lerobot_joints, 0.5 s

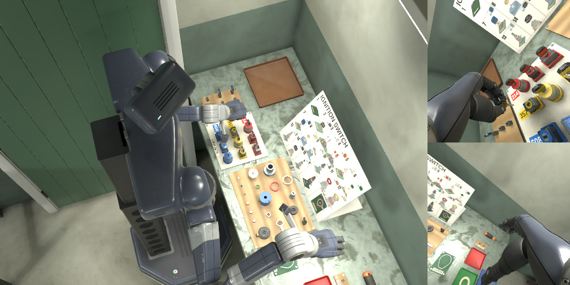R joints 92 80 -47 103 85 -97 5, 381 -446 444, 0 0 -100, 100 0 0, 96, tips 15 -12 123, 21 106 124, 4 106 125, -13 107 122, -28 104 102. L joints -22 -22 0 122 -33 -70 20, 350 208 112, 3 35 -94, -100 -2 -4, 1, tips 15 -39 124, 24 -55 125, 6 -55 125, -10 -42 56, -22 -42 51. Torso joints 708. Base. Camera 23 -690 1838, 11 42 -90, 96 -29 -2
{"right_j1.pos": 92.2, "right_j2.pos": 80.3, "right_j3.pos": -46.9, "right_j4.pos": 102.7, "right_j5.pos": 85.0, "right_j6.pos": -97.2, "right_j7.pos": 4.5, "right_grip.pos": 100, "right_thumb_x.pos": 14.9, "right_thumb_y.pos": -12.0, "right_thumb_z.pos": 123.1, "right_index_x.pos": 21.1, "right_index_y.pos": 105.6, "right_index_z.pos": 124.2, "right_middle_x.pos": 3.9, "right_middle_y.pos": 106.3, "right_middle_z.pos": 125.3, "right_ring_x.pos": -12.6, "right_ring_y.pos": 106.7, "right_ring_z.pos": 121.6, "right_little_x.pos": -28.1, "right_little_y.pos": 104.4, "right_little_z.pos": 102.2, "left_j1.pos": -22.4, "left_j2.pos": -22.5, "left_j3.pos": 0.1, "left_j4.pos": 121.7, "left_j5.pos": -32.6, "left_j6.pos": -69.6, "left_j7.pos": 20.5, "left_grip.pos": 1, "left_thumb_x.pos": 14.9, "left_thumb_y.pos": -39.0, "left_thumb_z.pos": 124.2, "left_index_x.pos": 23.9, "left_index_y.pos": -55.2, "left_index_z.pos": 125.0, "left_middle_x.pos": 5.8, "left_middle_y.pos": -55.5, "left_middle_z.pos": 124.8, "left_ring_x.pos": -10.0, "left_ring_y.pos": -42.1, "left_ring_z.pos": 56.2, "left_little_x.pos": -21.8, "left_little_y.pos": -41.8, "left_little_z.pos": 51.1, "t1.pos": 707.9, "forward.pos": 0.0, "left.pos": 0.0, "turn_left.pos": 0.0}

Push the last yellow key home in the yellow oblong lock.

{"right_j1.pos": 92.2, "right_j2.pos": 80.3, "right_j3.pos": -46.9, "right_j4.pos": 102.7, "right_j5.pos": 85.0, "right_j6.pos": -97.2, "right_j7.pos": 4.5, "right_grip.pos": 100, "right_thumb_x.pos": 14.9, "right_thumb_y.pos": -12.0, "right_thumb_z.pos": 123.1, "right_index_x.pos": 21.1, "right_index_y.pos": 105.6, "right_index_z.pos": 124.2, "right_middle_x.pos": 3.9, "right_middle_y.pos": 106.3, "right_middle_z.pos": 125.3, "right_ring_x.pos": -12.6, "right_ring_y.pos": 106.7, "right_ring_z.pos": 121.6, "right_little_x.pos": -28.1, "right_little_y.pos": 104.3, "right_little_z.pos": 102.2, "left_j1.pos": -23.2, "left_j2.pos": -22.6, "left_j3.pos": -2.8, "left_j4.pos": 121.4, "left_j5.pos": -35.0, "left_j6.pos": -71.1, "left_j7.pos": 23.5, "left_grip.pos": 0, "left_thumb_x.pos": 16.2, "left_thumb_y.pos": -49.4, "left_thumb_z.pos": 120.4, "left_index_x.pos": 22.7, "left_index_y.pos": -49.7, "left_index_z.pos": 122.9, "left_middle_x.pos": 5.5, "left_middle_y.pos": -50.5, "left_middle_z.pos": 122.6, "left_ring_x.pos": -10.1, "left_ring_y.pos": -42.3, "left_ring_z.pos": 56.0, "left_little_x.pos": -21.5, "left_little_y.pos": -41.8, "left_little_z.pos": 51.0, "t1.pos": 707.9, "forward.pos": 0.0, "left.pos": -0.1, "turn_left.pos": 0.0}
